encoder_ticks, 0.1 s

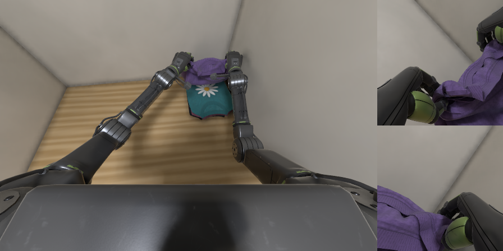R joints 35 -1 0 70 -16 -19 16, 749 -214 215, 76 -5 -64, 64 -7 76, 6, tips 12 41 122, 21 61 125, 4 63 125, -13 58 122, -27 59 109. L joints 47 10 -44 66 10 -12 22, 718 -8 221, 69 -32 -65, -54 37 -75, 1, tips 19 -44 121, 21 -62 125, 4 -60 125, -13 -56 122, -28 -58 109. Torso joints 475. Base. Head 0 60. Camera 92 0 647, 50 0 -87, 0 -100 0
2451,2034,2053,2841,1861,1837,2229,6,12,41,122,21,61,125,4,63,125,-13,58,122,-27,59,109,2587,2162,1543,2796,2163,1907,2295,1,19,-44,121,21,-62,125,4,-60,125,-13,-56,122,-28,-58,109,475,0,0,2048,2048,2730

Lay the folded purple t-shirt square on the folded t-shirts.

2428,2035,2051,2863,1853,1828,2239,0,18,60,114,20,49,121,4,55,122,-12,56,122,-27,59,109,2564,2165,1549,2819,2154,1898,2294,0,18,-59,114,20,-47,120,5,-56,123,-13,-56,122,-28,-59,109,476,0,0,2048,2046,2729
